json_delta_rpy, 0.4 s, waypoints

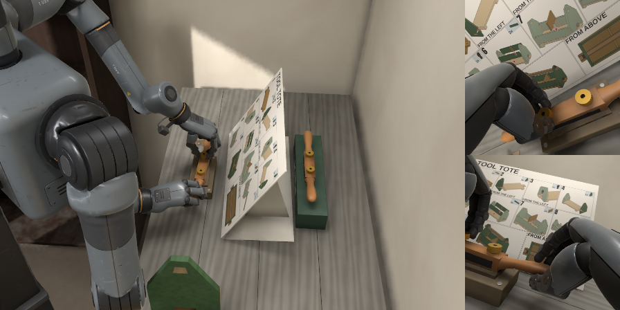R 388 -54 65, 69 -7 -72, 51 -66 55, 21, tips 17 28 124, 25 63 125, 6 67 125, -13 41 65. L 508 32 81, 0 1 -100, -73 68 1, 12, tips 17 -32 123, 25 -60 124, 6 -61 124, -13 -41 58. Base. Camera -188 -747 1063, 53 50 -69, 69 -72 0

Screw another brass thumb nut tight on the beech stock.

{"right": {"position": {"x": 0.0, "y": -0.2, "z": 0.0}, "grip": 0.19, "thumb": {"thumb_x": 0.2, "thumb_y": 1.6, "thumb_z": -0.5}, "index": {"index_x": -0.1, "index_y": -0.2, "index_z": -0.1}, "middle": {"middle_x": 0.0, "middle_y": -2.0, "middle_z": -0.6}, "ring": {"ring_x": -0.1, "ring_y": 0.0, "ring_z": -0.6}}, "left": {"position": {"x": -1.7, "y": 0.6, "z": -1.6}, "rotation": {"roll": -0.5, "pitch": 0.7, "yaw": -52.6}, "grip": 0.00, "thumb": {"thumb_x": 0.8, "thumb_y": -12.4, "thumb_z": -3.9}, "index": {"index_x": 0.0, "index_y": 6.3, "index_z": -2.4}, "middle": {"middle_x": 0.0, "middle_y": 6.0, "middle_z": -2.0}, "ring": {"ring_x": 0.0, "ring_y": -1.0, "ring_z": -1.0}}, "base": {"forward": -0.1, "left": 0.0, "turn_left": 0.0}}
